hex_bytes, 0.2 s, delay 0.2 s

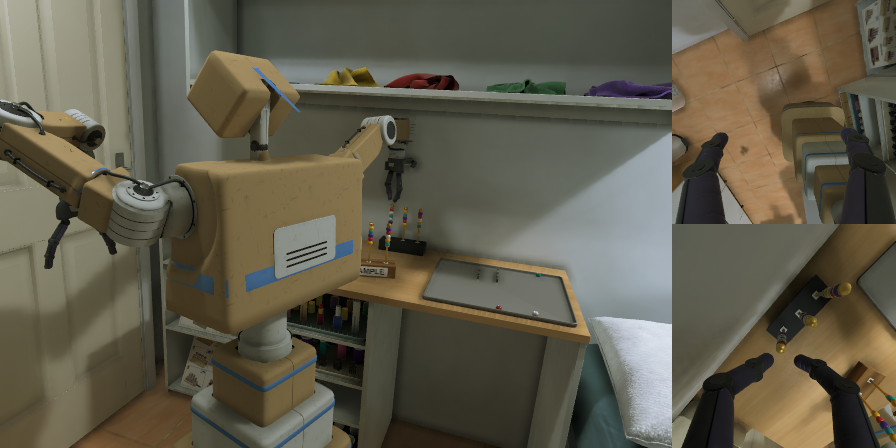R 229 321 1682, 0 100 0, 35 0 -94, 23, tips 0 -20 146, 0 19 147. L -592 385 1053, 0 100 0, 61 0 79, 126, tips 0 75 146, 0 -74 147. Base. Camera 521, 1 25 97, 100 -5 0

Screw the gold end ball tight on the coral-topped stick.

7F880081F800800800D24800800800800800800800800800800800800000800800800800800800800800800
